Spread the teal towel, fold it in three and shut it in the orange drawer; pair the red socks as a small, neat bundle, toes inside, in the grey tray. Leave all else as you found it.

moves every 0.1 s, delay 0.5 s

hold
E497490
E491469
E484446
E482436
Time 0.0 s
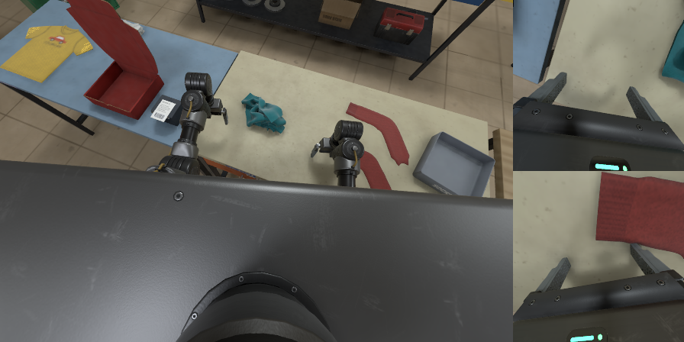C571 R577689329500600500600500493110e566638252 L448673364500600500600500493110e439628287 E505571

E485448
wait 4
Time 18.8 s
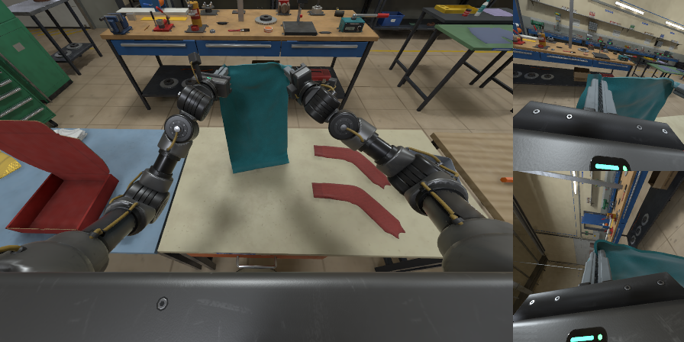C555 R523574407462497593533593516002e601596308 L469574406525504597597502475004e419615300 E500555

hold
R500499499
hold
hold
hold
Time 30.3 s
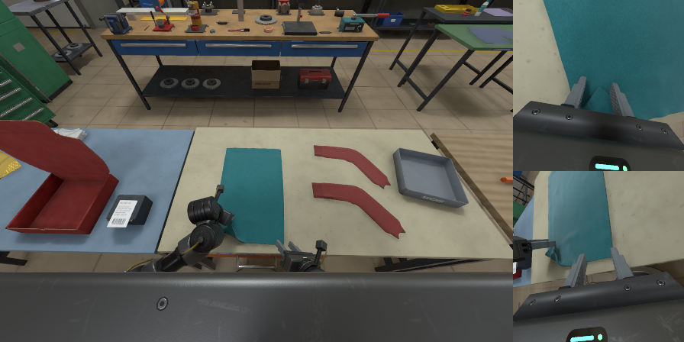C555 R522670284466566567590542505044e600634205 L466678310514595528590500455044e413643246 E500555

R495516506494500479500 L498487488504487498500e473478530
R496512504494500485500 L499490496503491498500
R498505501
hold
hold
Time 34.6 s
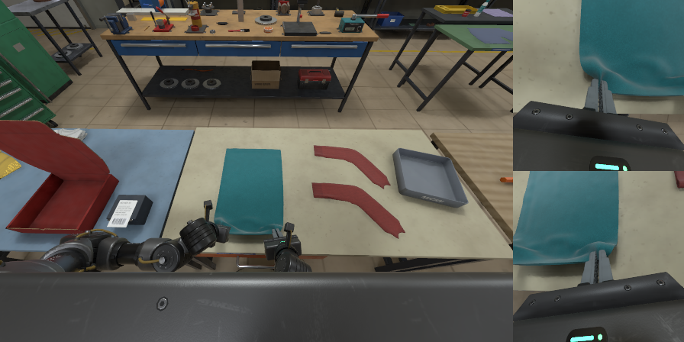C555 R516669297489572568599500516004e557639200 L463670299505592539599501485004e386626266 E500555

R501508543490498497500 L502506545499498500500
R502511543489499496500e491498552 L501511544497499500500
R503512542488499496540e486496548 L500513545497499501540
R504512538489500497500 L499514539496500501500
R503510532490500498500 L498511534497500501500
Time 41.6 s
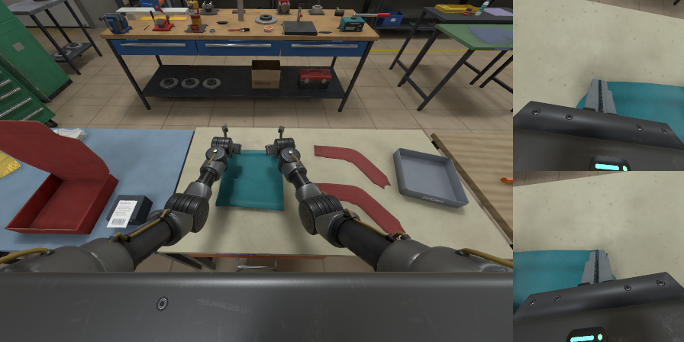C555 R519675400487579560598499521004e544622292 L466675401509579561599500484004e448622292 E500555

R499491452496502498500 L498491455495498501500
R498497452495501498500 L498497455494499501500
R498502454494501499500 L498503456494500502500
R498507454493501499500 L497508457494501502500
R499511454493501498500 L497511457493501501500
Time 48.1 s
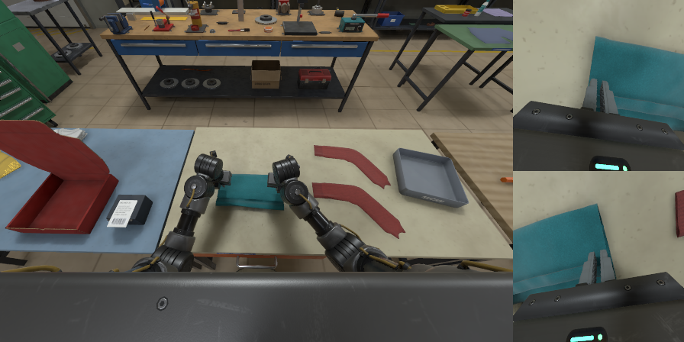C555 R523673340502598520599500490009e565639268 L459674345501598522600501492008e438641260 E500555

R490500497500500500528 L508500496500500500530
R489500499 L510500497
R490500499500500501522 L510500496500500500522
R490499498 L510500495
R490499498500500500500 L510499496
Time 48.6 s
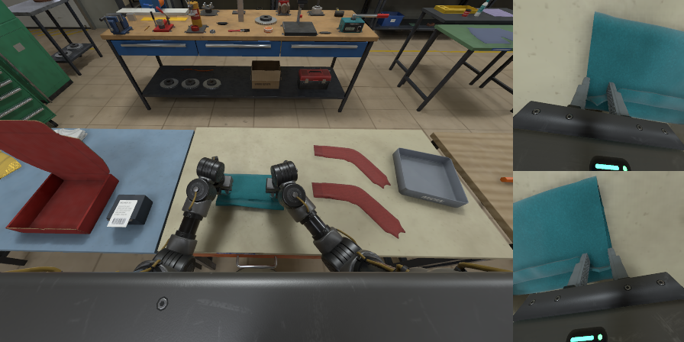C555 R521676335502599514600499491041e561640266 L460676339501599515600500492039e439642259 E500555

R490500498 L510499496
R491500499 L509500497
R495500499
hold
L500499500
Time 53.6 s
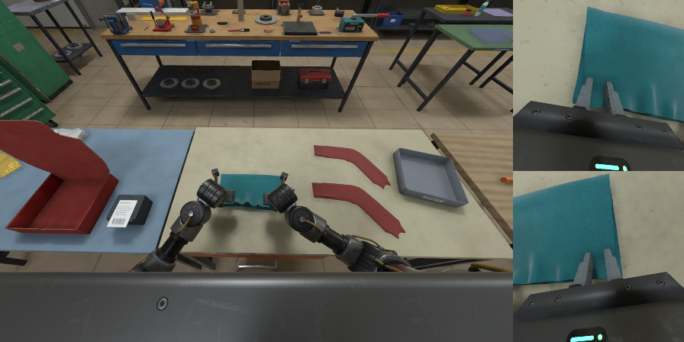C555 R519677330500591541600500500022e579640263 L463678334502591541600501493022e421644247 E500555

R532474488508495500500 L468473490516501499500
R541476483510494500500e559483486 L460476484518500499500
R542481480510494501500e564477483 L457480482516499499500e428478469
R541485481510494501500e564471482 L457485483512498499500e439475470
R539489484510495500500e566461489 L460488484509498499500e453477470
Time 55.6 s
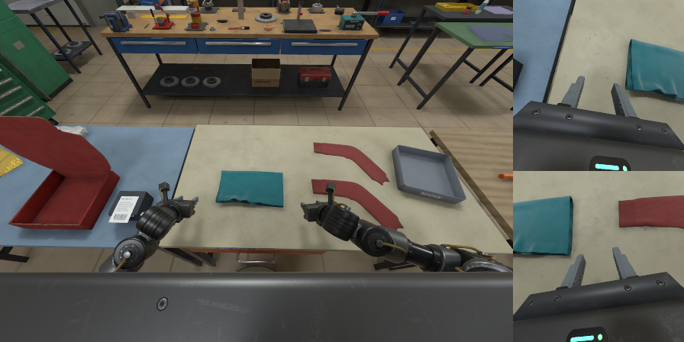C555 R549661317492580560599500513050e625619256 L431661322502573569600501496050e386633221 E500555

B459500500
B473500500
B487500500
hold
hold
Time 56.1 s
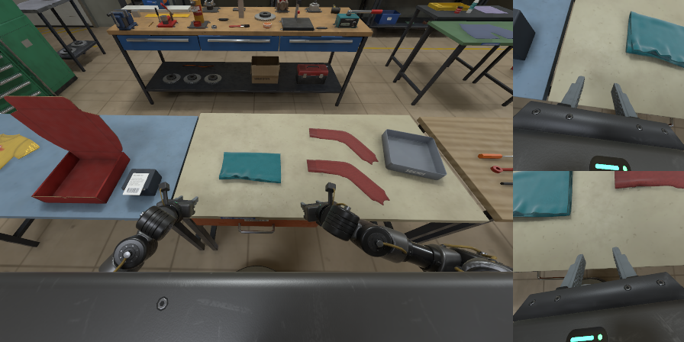C555 R549660318492579560599500513050e625620259 L431660323502572569600501496050e386633224 E500555

hold
hold
hold
hold
hold
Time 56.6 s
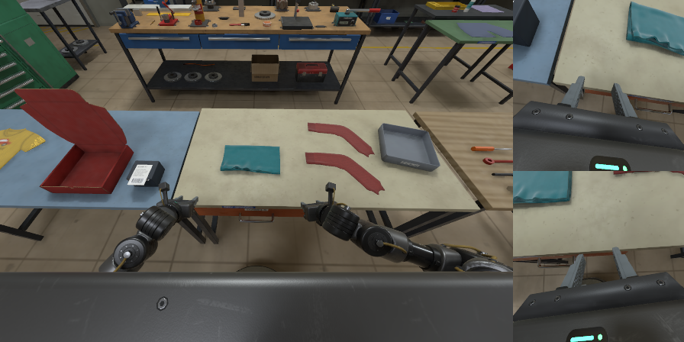C555 R550660318492579560599500513050e625619255 L431660323502572569600501496050e386633221 E500555

hold
hold
hold
L520505491495492491492
L538510485490485482500
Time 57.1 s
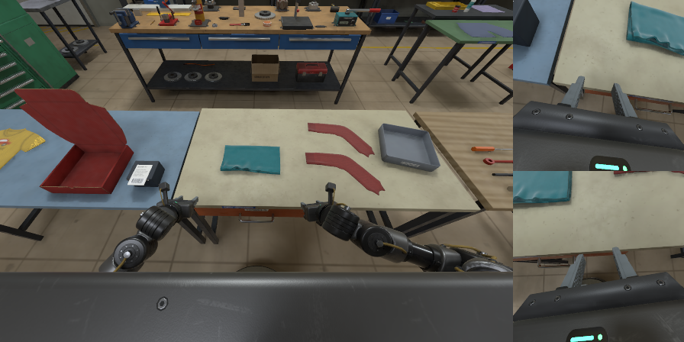C555 R549660318492579560599500513050e625620256 L431660323502572569600501496050e386633221 E500555

L537509486491486484500e552522492
L524504493494492490500e532512499
L520500498497495493500e497500525
L513502497497495494500e463488552
L509506494497495495500e454481562
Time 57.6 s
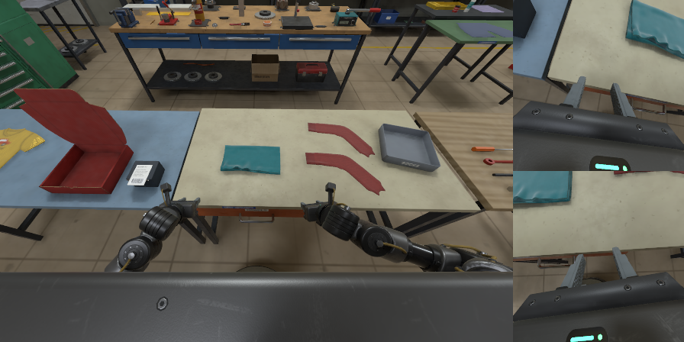C555 R550660318493580560599499513050e626620256 L436662320504575566600492503042e390635221 E500555

L507507492496495495500e463479556
L510504493496495495500e482487534
L514503492496494494500e497496516
L528506488493490488500e518509503
L541510483490484481500e543522488
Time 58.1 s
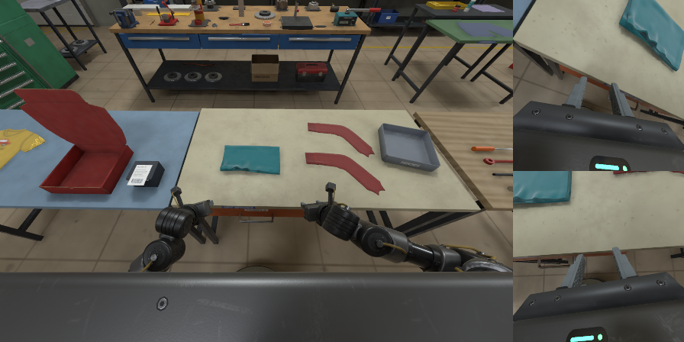C555 R549660318492579560599500513050e625620256 L447664317509580560595476518042e396638228 E500555

L549515483489480478500e569532462
L549519485492478478500e594529427
L541527487495475481500e593516418
L533534489498472484500e572501434
L528539494502470486500e551494457
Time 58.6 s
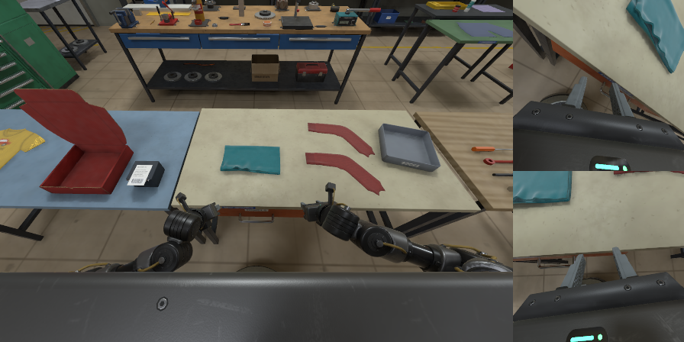C555 R550660318493579560599499513050e625619256 L457667313513583554587464533042e389634244 E500555

L525543498505470487500e543493471
L521542502505473490500e536495484
L517538506504479492500
L512534513503487495500
L506530518
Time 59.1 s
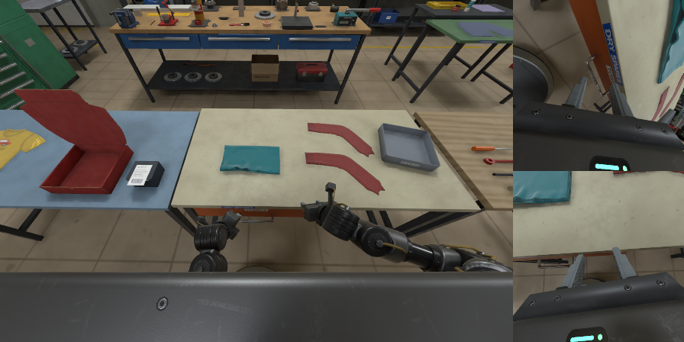C555 R549660319492579560599500513050e625620256 L478680307520582553548445568042e428645216 E500555

L501520515
L500508507500500500500
hold
hold
hold
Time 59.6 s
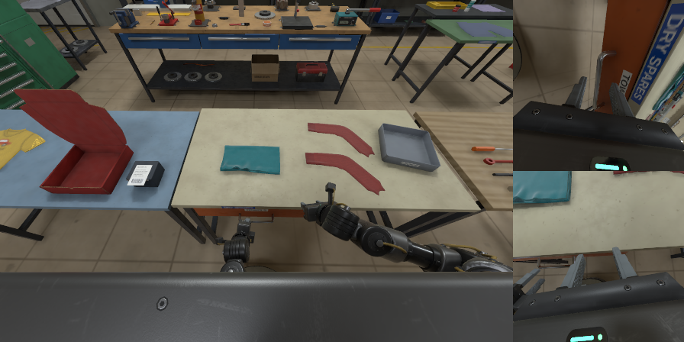C555 R549660318492579560599500513050e625620256 L487700310509577564512436576042e446643210 E500555

hold
L500507506
L501514512
L502515513
L502512510500500500460
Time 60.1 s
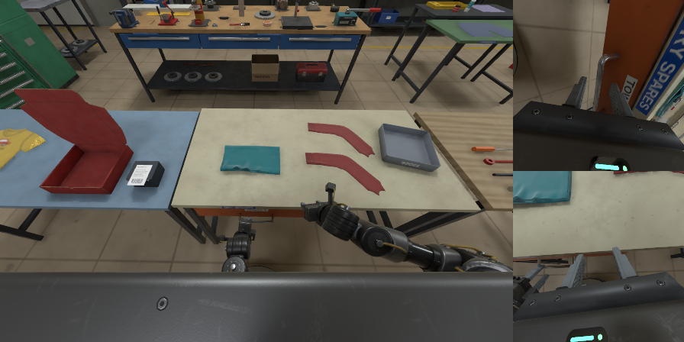C555 R549660318492579560599500513050e625620256 L488703313509576564512436576042e447643214 E500555

L501507506500500500460
L500503502500500500460
L500500500500500500466
hold
hold
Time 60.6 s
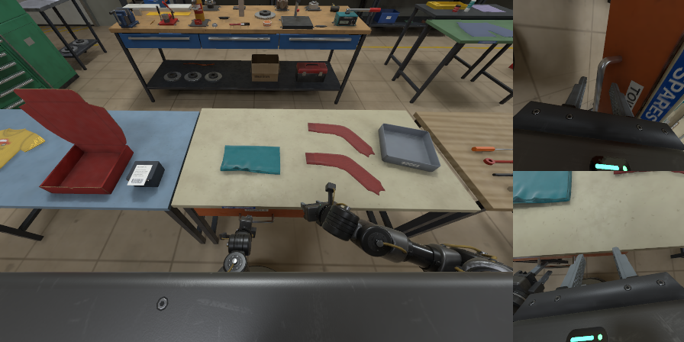C555 R549660318492580560599500513050e625619256 L488708317509576564512436576042e448644218 E500555

Le489503505
L500500499e476505514
L500500499500502501500e468506522
Le467504526
Le467503529
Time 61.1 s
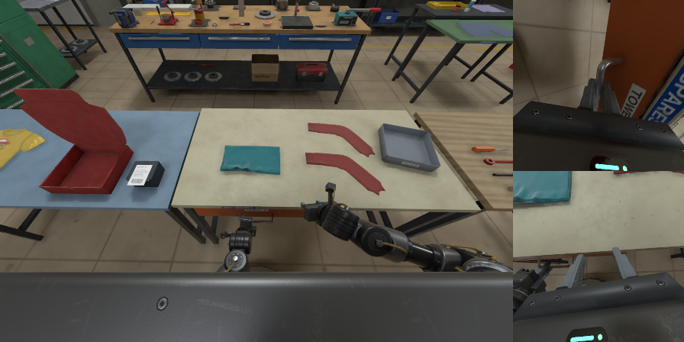C555 R549660318492579560599500513050e625619256 L488709318509576564511435576014e449644220 E500555

Le469501531
Le471499533
Le474497534
L501500499e476495535
Le479494535
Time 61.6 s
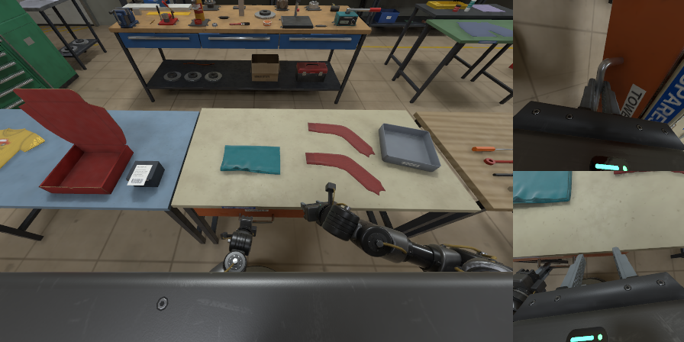C555 R549660318492580560599500513050e625620255 L489709318508576564509436576013e439646226 E500555

L501500498e482492534
L501500491e487495520
L501500481e492498502
L501500467499504501500e493501489
L500500458498505502500e493502483
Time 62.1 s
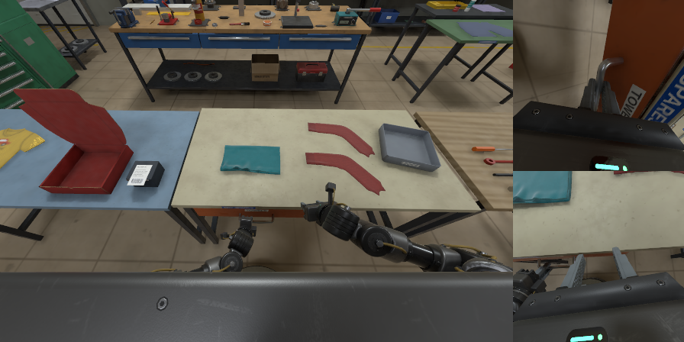C555 R549660318492580560599500513050e625620255 L488709317508576564509435576013e426645242 E500555

L500500453497505502500e494503481
L500500450497505502500e495502479
L500500448496505502500e496502477
L500501448496506502500e497501476
L500501446496506503500e499501475
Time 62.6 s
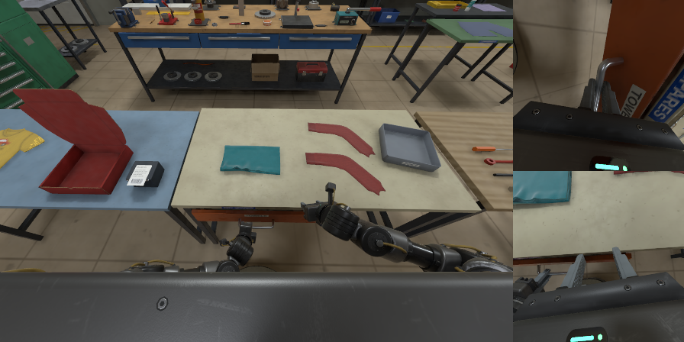C555 R549660318492580560599500513050e625619255 L488709309509577564509436576013e421643248 E500555

L500501447497506503500e500500474
L500501450497505503500e501500474
L500501454497505503500e501500476
L500501463
L500501470
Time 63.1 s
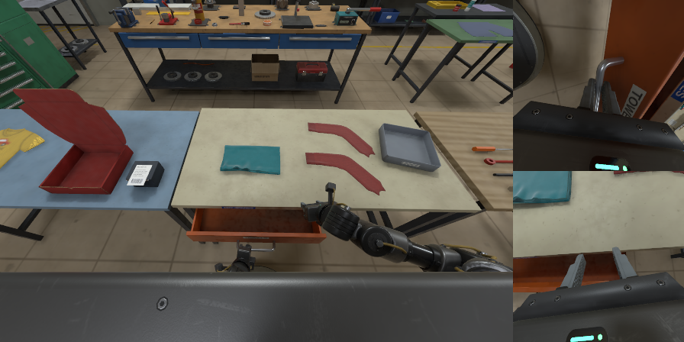C555 R549660318492580560599500513050e625620255 L488709284511580559513440579014e418645237 E500555

L501501482e502499484
Le501499491
hold
L501501500
L500500500500500500500
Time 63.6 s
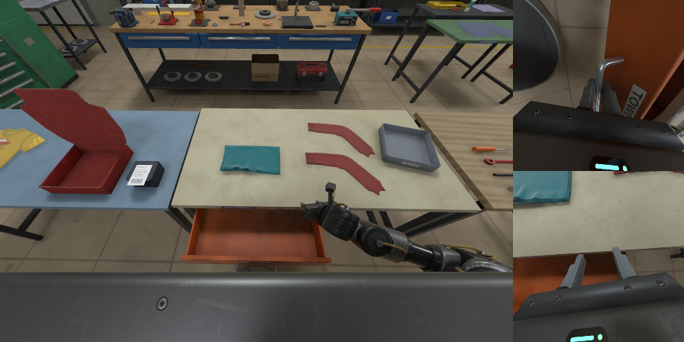C555 R549660318492580560599499513050e625620255 L488710262513582556516442580015e419645224 E500555

hold
hold
hold
L500500500500500500500
hold
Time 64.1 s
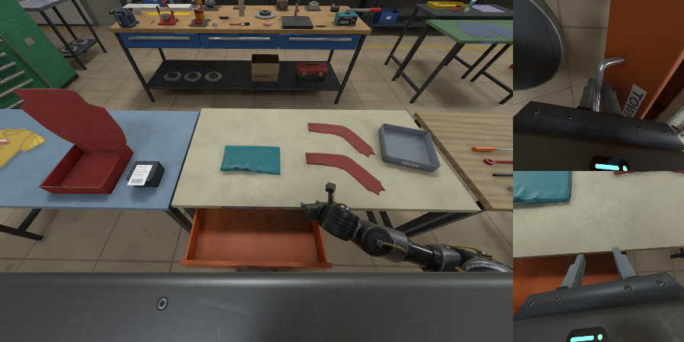C555 R550660318493580560599500513050e625619256 L488710259513582556516443580015e419644220 E500555

hold
hold
hold
R500500500500500500496 L500500500500502501532
hold
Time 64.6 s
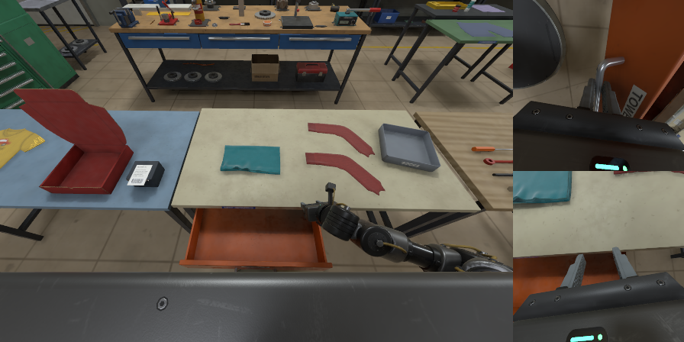C555 R549660318492579560599500513050e625619256 L488710259513582556513442581014e419644220 E500555

hold
hold
hold
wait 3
R500500500500500500516 L495484497497506501516e487497493
L491468495495513502500e476493486
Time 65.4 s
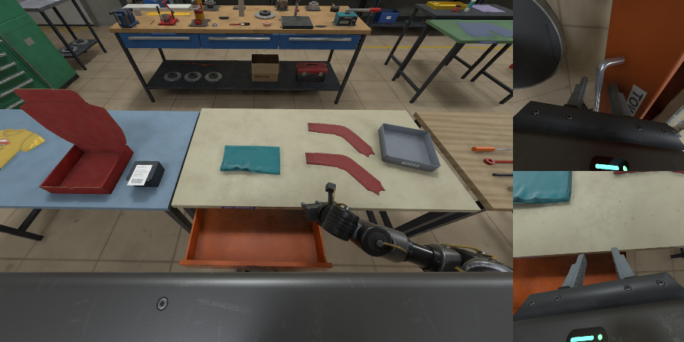C555 R549660318492579560599500513046e625619256 L488710259513582556515442580045e419644220 E500555

L488460496496516502500e472491481
L487459502499516501500e473489480
L485461516505516498500e465487488
L484462530512516496500e453485508
R499500502 L482464540516516495500e446484530
R497500505e497502503 L482466544516516496500e447481543
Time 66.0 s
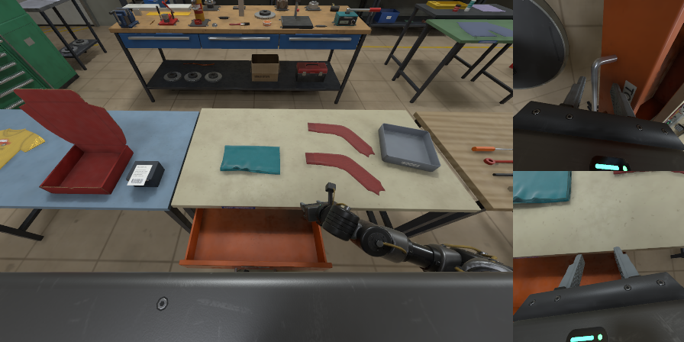C555 R549660318492580560599500513062e625619256 L486703258517584551523446581052e413643217 E500555

R494501510501500500500e495502508 L482472547515515501500e457481546
R494500517502501500500e493502511 L483476550514515507500
R491501521503501500500e488506512 L484481553512515514500
R488500525503501501500e486506517 L483485555511514519500
R487501527503502501500e485504521 L483488554510513521500
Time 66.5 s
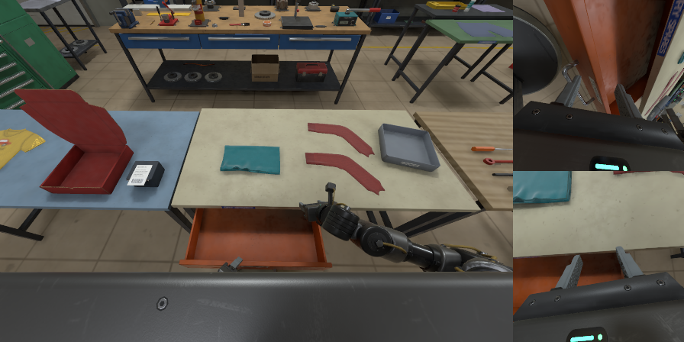C555 R549660319492579560599500513062e625620255 L478684268534577554543436564062e394636217 E500555

R486502527503502501500e485502522 L483488554510513522500
R487500529504501500500e486500523 L483488555510513523500
R487501528503501500500e485500522 L483488555510513523500
R486501528503501500500e484500521 L483487555510512523500
R486501529503501501500e483501520 L484487555510512522500
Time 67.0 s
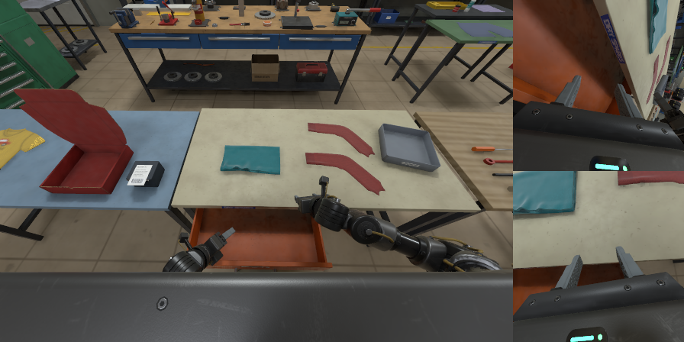C555 R545660327493577563599499512062e620622261 L469672293537570561567435535062e379629240 E500555

R485501529503501501500e480504516 L487489554509512520500
R485501530503501500500e477506514 L490491553507511518500
R483502532502501500500e473507513 L495494553504509515500
R483503534501501500500e471507514 L500497553502507511500
R482503536e468506514 L505501553499505508500
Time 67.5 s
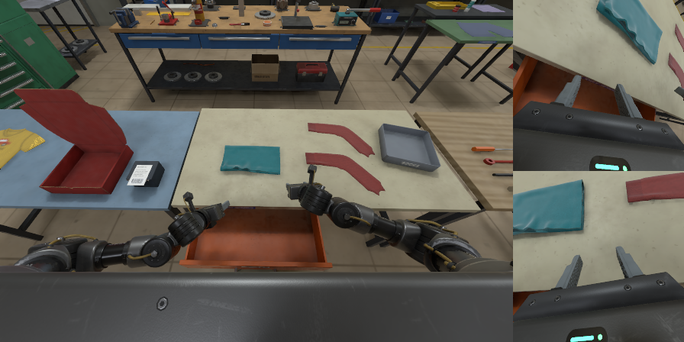C555 R538661342494573568600499509062e612622273 L460666322522571567593465506062e376620262 E500555

R480503537500501500500 L510504553497504505500
R479503539 L513505553496503503500
R479505539499501500500 L514506552496502502500
R479505539 L515507552496501502500
R481507537498501500500 L514509549495500502500
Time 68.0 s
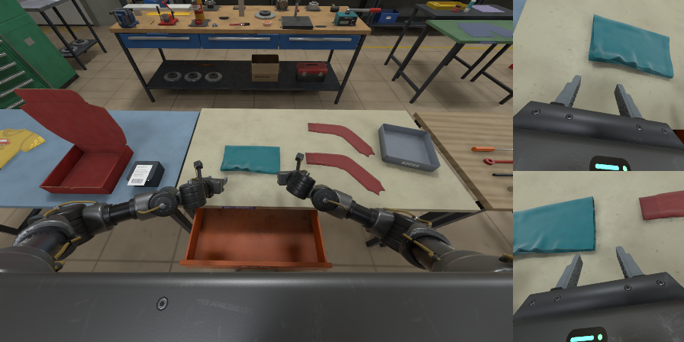C555 R530662358495571571600500507062e599625280 L456662351513569572599494487062e378612280 E500555

R488515532496502500500 L510516540493495502500
R494522524493502500500 L506522529491492501500
R498517513 L503518514493493501500
hold
R501500499500500500500
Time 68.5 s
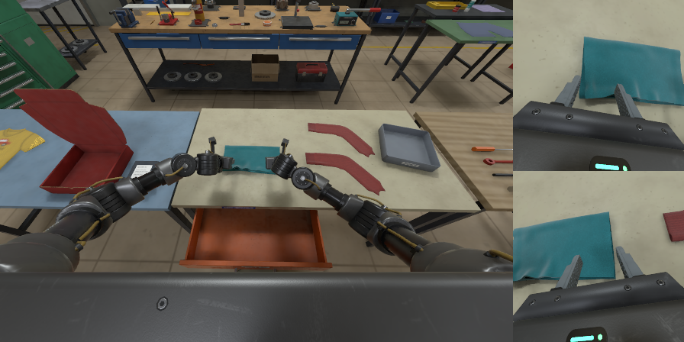C555 R519665378497572570600500505062e580626290 L461665378512573567598500483062e396611295 E500555

hold
hold
hold
hold
hold
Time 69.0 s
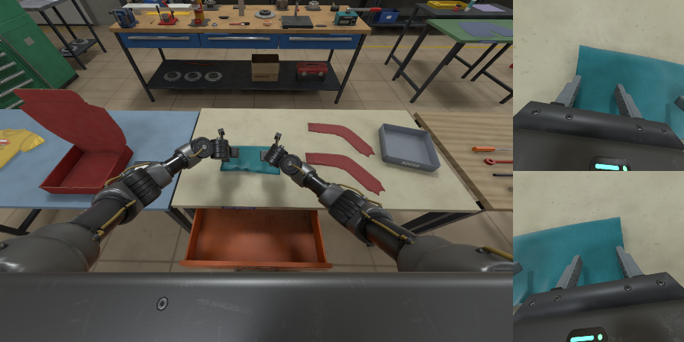C555 R515672389498576565600500503062e567623295 L464672391505581559600500491062e413609303 E500555

hold
R500511499 L500511500
R500522500 L500521500
R501522500 L501521500
R500512500500500500484 L501512501500500500484
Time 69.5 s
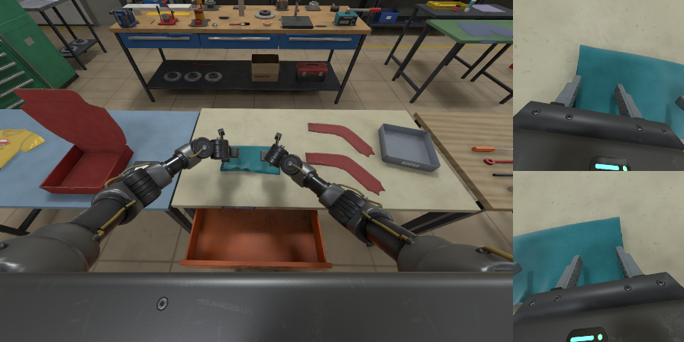C555 R515672389498576565600500503062e567623295 L464672391505581559600500491062e413609303 E500555

R497506499 L503506499
R494506500499500500490 L506506499500500500490
R494506501499500500490 L507506500499500500490e504498503
R493505501499500500490 L507505500499500500490e505498503
R492505501499500500490 L507505500499500500490
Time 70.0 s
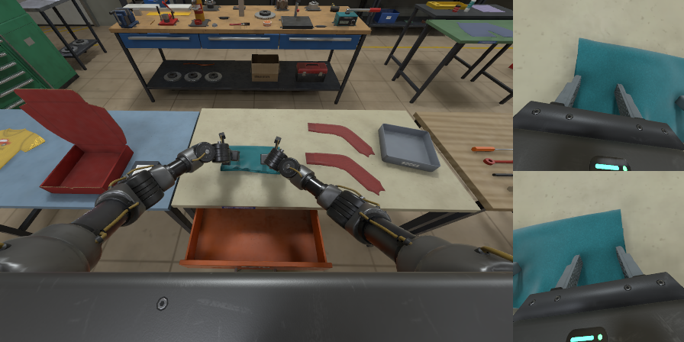C555 R515678389498576565600500503062e566623295 L464678391505581559600500491062e415611303 E500555

R493505501499500500490 L507505500499500500490
R492505501499500500490 L507505500499501500490
R492505501499500500490 L507505500499501500490
R494505501499499500490 L505505500499500500490
R498505501499499500490 L502505500499500500490
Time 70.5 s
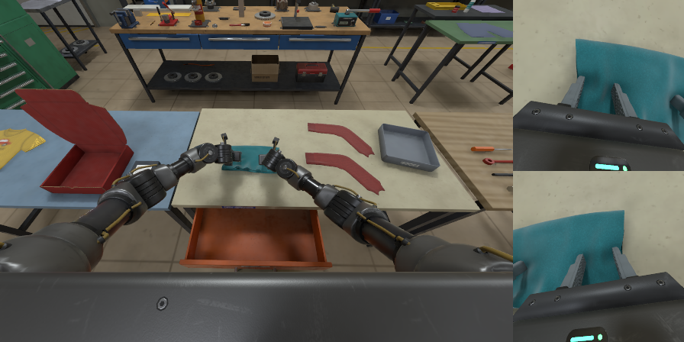C555 R512678389498576565600500503043e563623296 L467678392505580560600500491043e417610305 E500555

R499505501499500500490 L501505500499500500490
R500505500499500500490 L501505500499500500490
R500505500499500500490 L500506501499500500490
R501506501499500500493 L500506501499500500490
R501506501499500500493 L500505500499500500490
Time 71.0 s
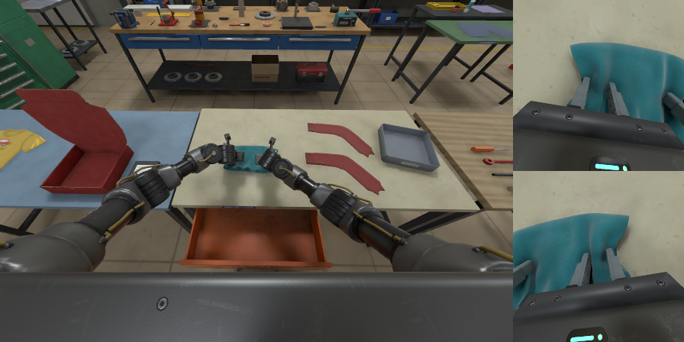C555 R509679390498576565600500503028e560622297 L470678392505580560600500491032e419611305 E500555

R501505501498500500494 L500506500499500500492
R501506501498500500494 L499506501499500500492
R501506501499500500494 L499506501499500500493
L499506501499500500494
L499506501499500500494
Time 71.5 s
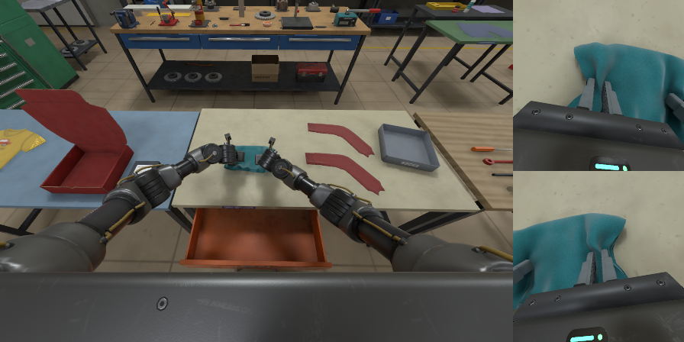C555 R509678390498576565600500503012e560622297 L470678392505580560600500491016e420611305 E500555

hold
hold
R502488493500500500500e514502498 L498488494504504499500
R503470485502500500500 L497471485508508499500
R503462477 L497463477510508498500
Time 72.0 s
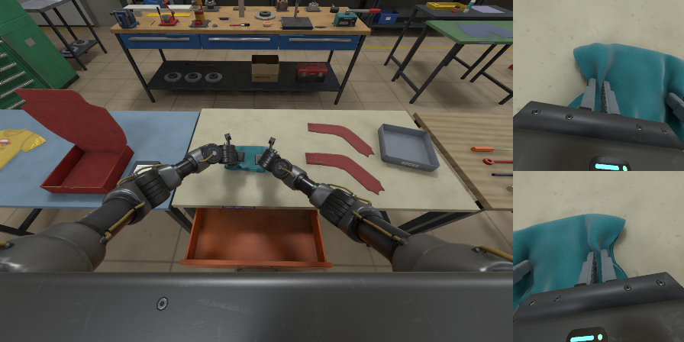C555 R509678390498576565600500503011e560622297 L470678392506580560600500491012e420611305 E500555

R502464470502499499500 L497464469509505498500
R502472461500498499500 L497473459507500499500e467503483
R501482454498497499500 L498482453504495500500e477506483
R501490449496497499500 L498490447501491501500e485512480
R501494446495496499500 L498493444499489501500e491514480
R501497444494496499500 L497496441498489501500
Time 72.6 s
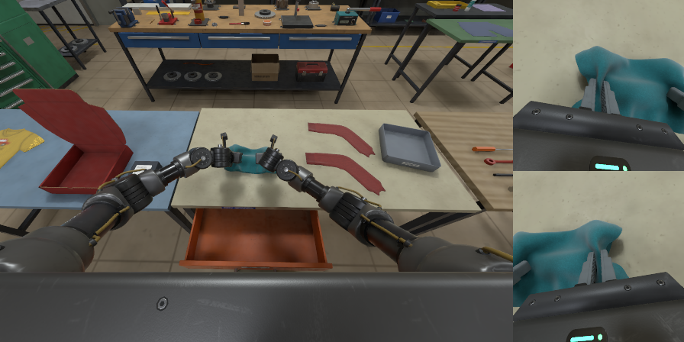C555 R510667382498574567600501503010e568624293 L470667384513573567598499482011e407611300 E500555

R500499442493496498500 L497499441496490501500
R500503441493496498500 L497503439494493501500
R501506441492497498500 L498506441492495501500
R501511441491498498500 L498510441490497501500
R500515442490498498500 L498515443488499501500
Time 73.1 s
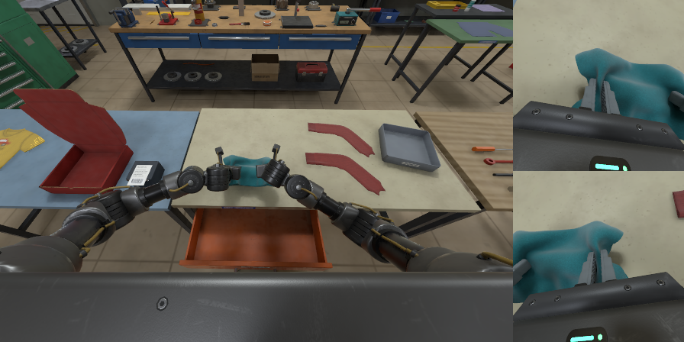C555 R509660357494577563600501509010e578630284 L469660358505571570600500493011e396616290 E500555

R500521448490499498500 L497520449487500501500
R500528454490501498500 L497527456486500500500
R501536464489503498500 L498536466485499500500
R502543472488505499500 L499543474484499501500
R501548479488506499500 L499547482484499501500
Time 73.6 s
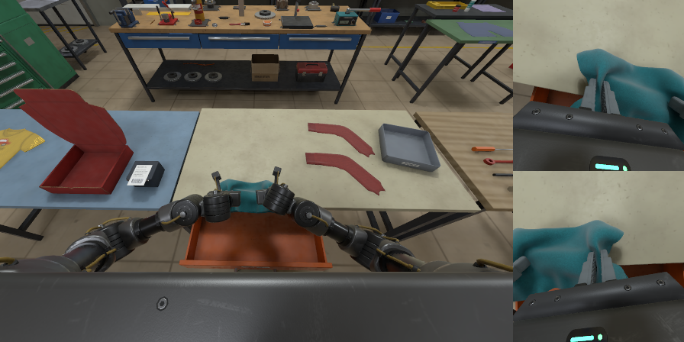C555 R509663328493585552599500513010e582636270 L469663327500580560600500501011e397629272 E500555

R501551483489507498500 L499551485484499501500
R501550486489506499500 L499551487487499501500
R501547489490505499500 L499547490491499501500
R501541490493504499500 L498539492495500501500
R501533493497502499500 L499532494
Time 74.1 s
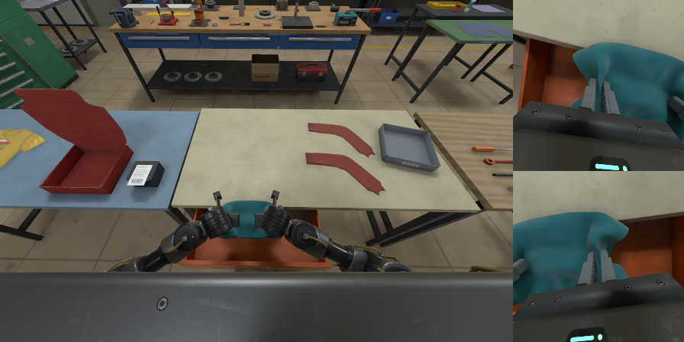C555 R509680308496593535600501508010e581641257 L469680308501593537600499500011e405640246 E500555

R502528494 L499528495
R502525494 L499525496500499500500
R502516496 L499515499
hold
hold
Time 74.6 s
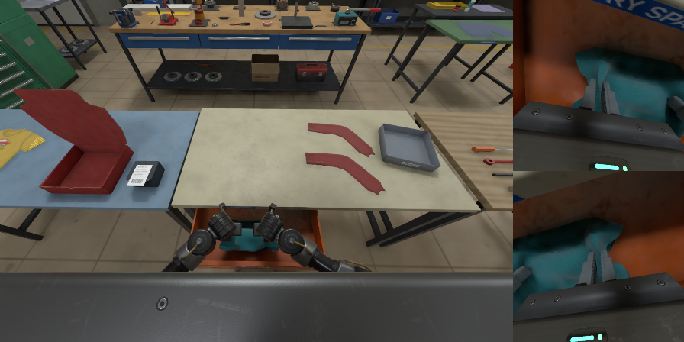C555 R509703302500598520600500500010e573645247 L469704302500598519600500500011e418645233 E500555

hold
L499504501
R502503499499500500514 L498504501500500501515
R504503499499500500505 L496504501500500501504
R507503499499500499521 L493504501499500500520
